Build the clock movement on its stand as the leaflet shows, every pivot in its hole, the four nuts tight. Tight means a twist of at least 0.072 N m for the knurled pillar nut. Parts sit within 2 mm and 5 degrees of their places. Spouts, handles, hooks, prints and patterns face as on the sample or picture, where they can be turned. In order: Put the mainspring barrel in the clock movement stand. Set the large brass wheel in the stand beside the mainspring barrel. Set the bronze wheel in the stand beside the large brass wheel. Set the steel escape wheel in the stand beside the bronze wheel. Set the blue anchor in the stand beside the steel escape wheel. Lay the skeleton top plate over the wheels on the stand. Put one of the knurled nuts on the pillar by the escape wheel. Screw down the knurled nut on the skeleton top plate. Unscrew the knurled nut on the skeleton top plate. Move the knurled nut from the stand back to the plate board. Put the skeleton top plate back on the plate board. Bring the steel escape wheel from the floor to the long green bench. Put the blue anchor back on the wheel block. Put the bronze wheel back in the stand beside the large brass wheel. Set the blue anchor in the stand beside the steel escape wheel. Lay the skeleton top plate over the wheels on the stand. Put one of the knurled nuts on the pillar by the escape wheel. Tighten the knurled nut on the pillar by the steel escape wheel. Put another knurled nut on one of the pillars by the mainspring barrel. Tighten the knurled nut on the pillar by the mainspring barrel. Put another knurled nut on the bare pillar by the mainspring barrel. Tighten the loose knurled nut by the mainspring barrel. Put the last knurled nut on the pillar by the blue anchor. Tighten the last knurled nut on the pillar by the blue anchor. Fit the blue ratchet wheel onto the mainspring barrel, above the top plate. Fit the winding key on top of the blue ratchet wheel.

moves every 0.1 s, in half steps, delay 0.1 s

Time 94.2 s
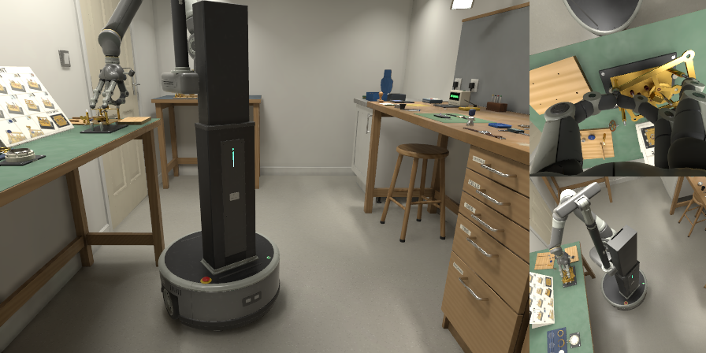C517 R335533641499600495472495404003t500484657i530615665m500511659r470613666e394386664

hold
hold
hold
hold
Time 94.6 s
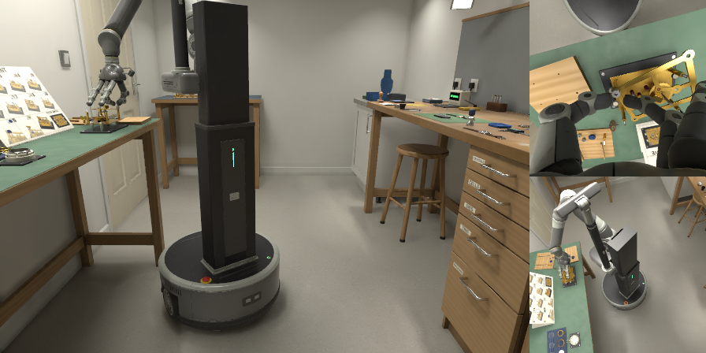C517 R335533641499600496472496404017t500479658i530624657m500519660r470625657e394386664

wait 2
R500500500500506500500
R501500501500528500500
R501500501500550500500
R503500500500558500500
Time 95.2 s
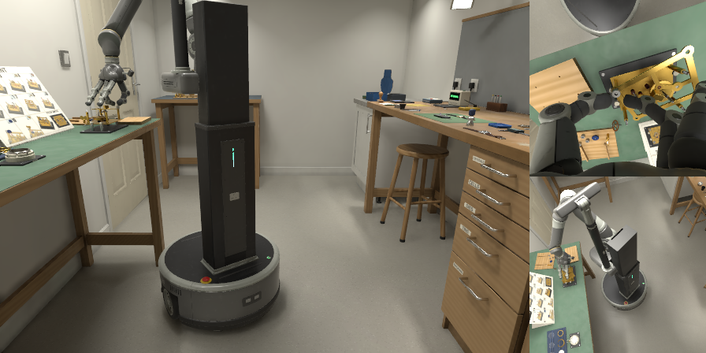C517 R335533641498600496458496410017t500479658i530624657m500519660r470625657e394386662

R504500501500560500500
R503500500500560500500
R503498500499560501500
R501498501499560501500
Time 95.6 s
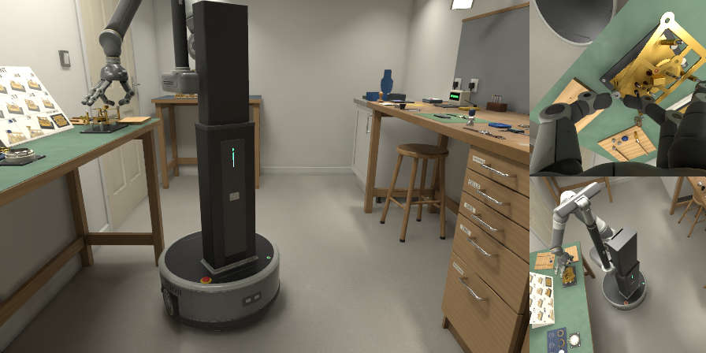C517 R335533641496600497421496438017t500479658i530624657m500519660r470625657e395384657

R500500500500560500500
R500500500500554500500
R500500500500530500500
hold
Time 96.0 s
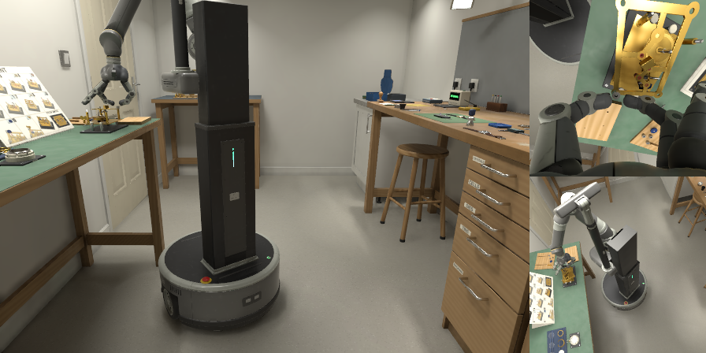C517 R335533641495600499403495476017t500479658i530624657m500519660r470625657e396384654

R501500501500500500500
hold
hold
hold
hold
